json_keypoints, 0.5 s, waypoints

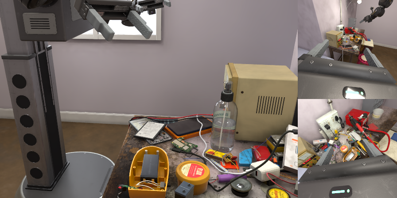R 429 -568 324, 65 -56 -52, -61 -79 9, 92. L 417 110 326, 33 -94 -7, -93 -31 -17, 110. Camera 538 -1134 412, -11 92 -38, 99 12 0
{"right": {"points": [351.6, -500.7, 385.5, 463.6, -523.7, 318.7, 395.3, -611.9, 328.4]}, "left": {"points": [377.6, 223.4, 333.9, 356.4, 90.0, 314.4, 477.8, 130.7, 336.7]}}

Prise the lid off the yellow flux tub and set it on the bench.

{"right": {"points": [447.0, -539.9, 243.1, 543.9, -544.2, 152.9, 477.7, -634.5, 155.7]}, "left": {"points": [378.5, 222.9, 333.6, 357.2, 89.5, 314.2, 478.7, 130.3, 336.3]}}
